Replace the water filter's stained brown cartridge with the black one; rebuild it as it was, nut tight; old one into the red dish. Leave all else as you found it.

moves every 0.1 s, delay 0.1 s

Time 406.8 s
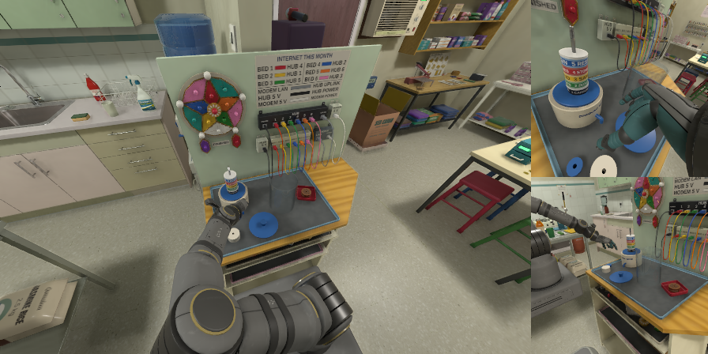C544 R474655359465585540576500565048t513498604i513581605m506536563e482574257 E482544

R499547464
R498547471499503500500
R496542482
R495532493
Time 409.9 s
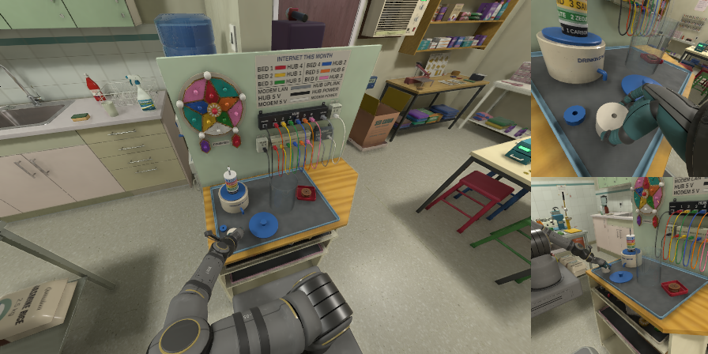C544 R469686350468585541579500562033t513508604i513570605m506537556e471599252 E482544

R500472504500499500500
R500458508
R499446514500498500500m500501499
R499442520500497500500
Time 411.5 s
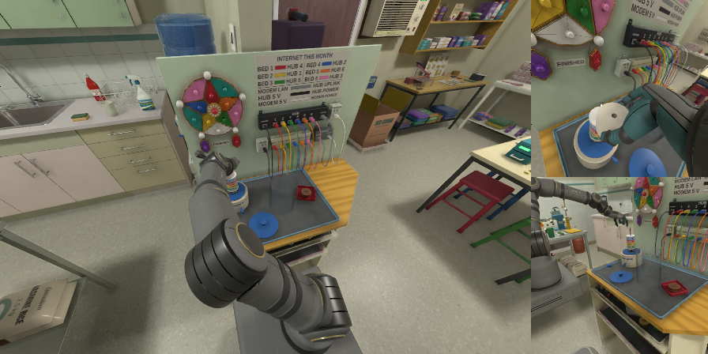C544 R466621388462585536569500573034t513508604i513570605m506538553e490565276 E482544

R498487533
R499502522
R500512511
R500513504
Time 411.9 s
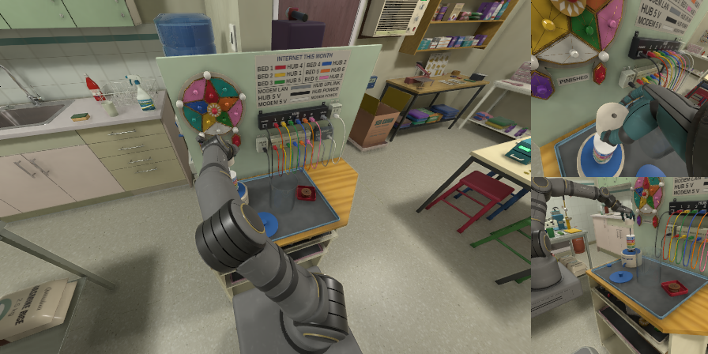C544 R465617399461585536568500573034t513508604i513570605m506538553e490568287 E482544

R501511501
R501507500
R501504500
hold
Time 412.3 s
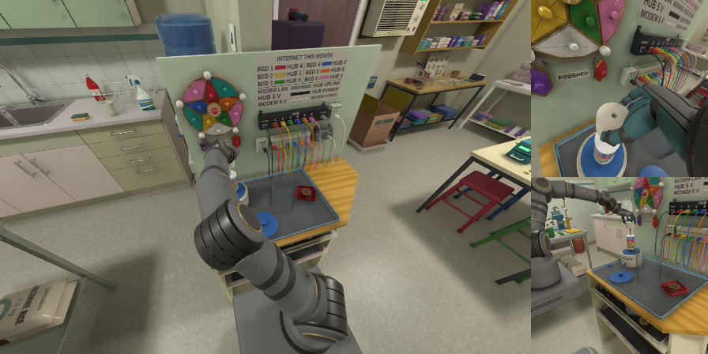C544 R465620399461585536568500573034t513508604i513570605m506538553e489568287 E482544

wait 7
R502500500
R502501500
R501502500
R501502500
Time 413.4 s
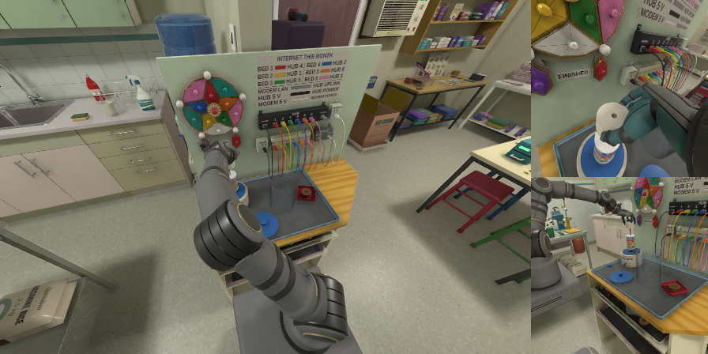C544 R465621399461585536568500573034t513508604i513570605m506538553e489569287 E482544

R501503500
R501503500
R501504500
R501504500
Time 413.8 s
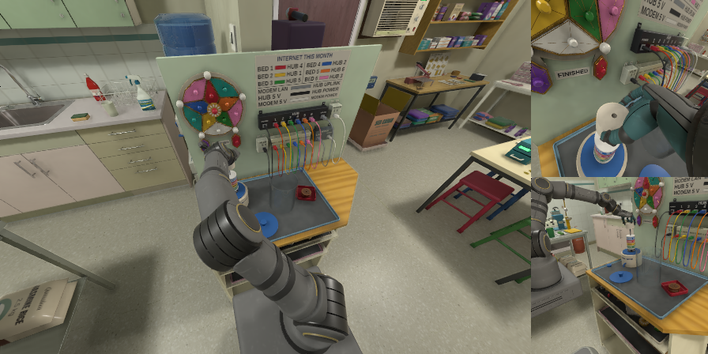C544 R465622399461585536568500573034t513508604i513570605m506538553e488569287 E482544

R501504500
hold
hold
hold
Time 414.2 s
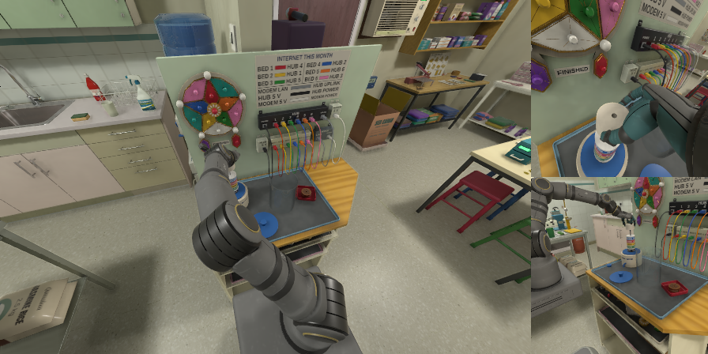C544 R465624399461585536568500573034t513508604i513570605m506538553e488569287 E482544

R502508501
R502517501
R501522500
R501521500
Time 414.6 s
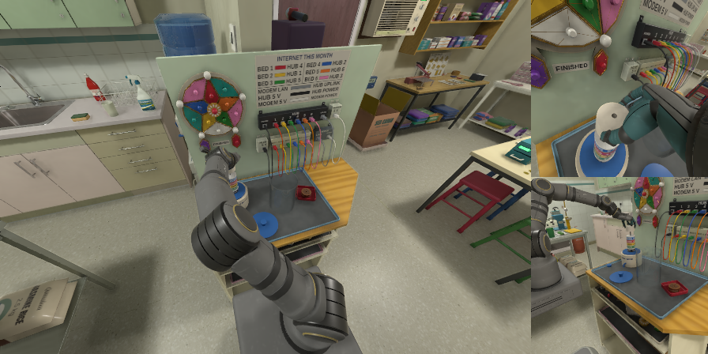C544 R465627399461585536568500573034t513508604i513570605m506538553e487570287 E482544

R501518499
R500515501t499508500i500492500
R501507500t501503500i500497500
R501504500t502500500i501500500
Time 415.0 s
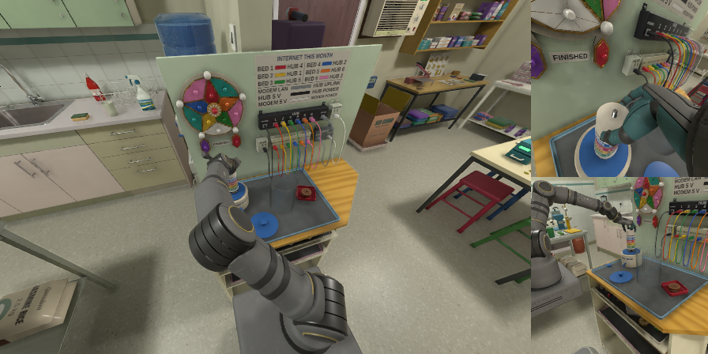C544 R465633399461585536568500573034t513508604i513571605m506538553e486572288 E482544

Rt502499500i501501500
Rt501498500i500502500
Rt500498500i500502500
Rt500495500i500505500m500500501
Ri500505500m500499505
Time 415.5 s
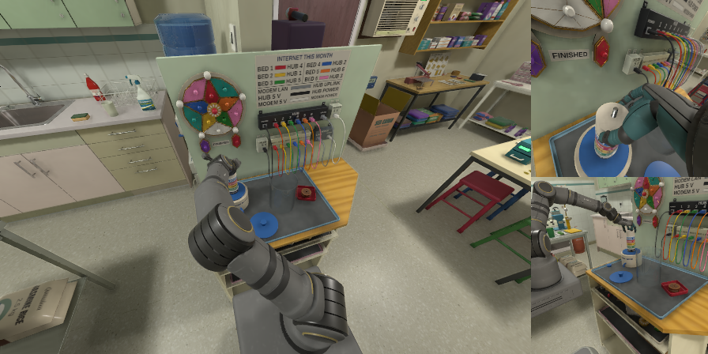C544 R465634399461585536568500573038t514505604i513573605m506538553e485572288 E482544

Rt499496500m500499506
Rm500499506
R503496499m500500504
R505491497t499500500m500500503
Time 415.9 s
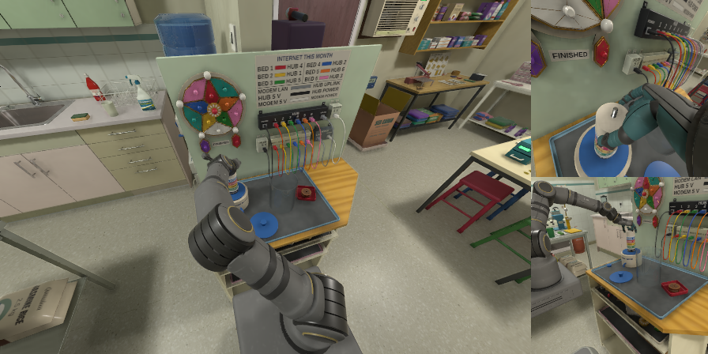C544 R465634399461585536568500573044t513500604i513578605m506536559e485572288 E482544

R508485494
R510480491500499499500t500503500i500498500
R510478486499496498500t500508500i499492500
R508480479499493496500t500502500i499498500
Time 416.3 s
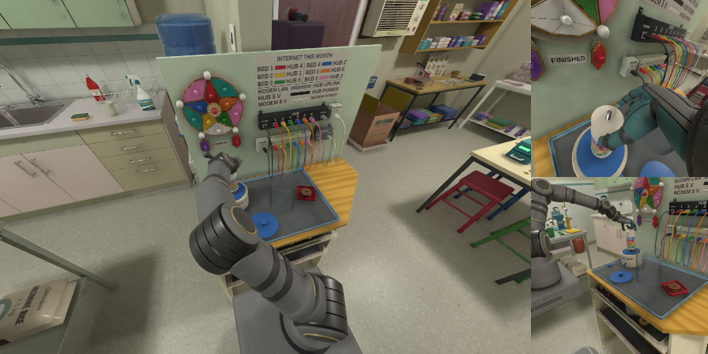C544 R467630397461585536568500573044t513501604i513577605m506536562e487569286 E482544

R501490469498489493500t500506500i500494500m500500499
R495503463498485491500t500503500i500497500m499500500
R490515461497482489500t500503500i500496500
R488522464497481489500t500503500i500497500m500500501
